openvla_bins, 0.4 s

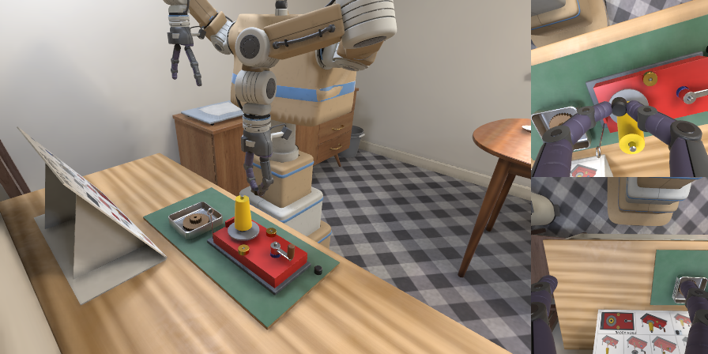R -251 -313 990, 1 88 47, 68 34 -65, 126, tips 0 -74 146, 0 74 147. L -18 26 741, 0 88 47, 53 40 -75, 13, tips 0 15 146, 0 -15 147. Base. Camera 522, 0 -88 -47

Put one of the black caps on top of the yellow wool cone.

128 128 128 128 128 128 255 128 128 128 128 128 128 106 122 99 128 169 150 0 128 128 128 128 128 128 128 128 128
